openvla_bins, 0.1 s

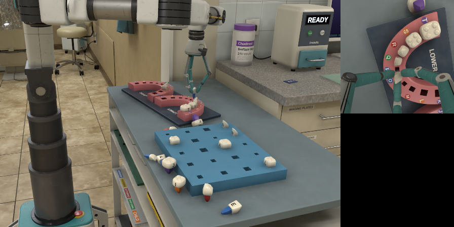R 96 -95 1422, -1 93 37, -98 -9 19, 11, tips 0 -11 199, 12 7 199, -10 6 199. Base. Camera 527, 2 -93 -37

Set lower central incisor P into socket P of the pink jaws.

128 128 128 128 128 128 0 128 128 128 128 128 128 128 128 128 128 128 128
